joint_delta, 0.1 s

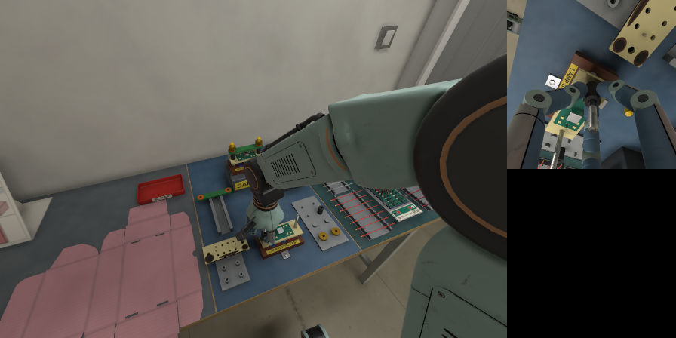R joints -8 2 124 -5 42 11, 347 44 78, 2 -3 -100, 100 1 2, 14, tips 0 -14 147, 13 8 147, -14 8 147. Torso joints 153. Base. Camera 61 181 611, 70 -26 -66, -34 -94 0

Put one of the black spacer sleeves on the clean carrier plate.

R500499499500502500504t500497500i503501500m497502500 B500500500
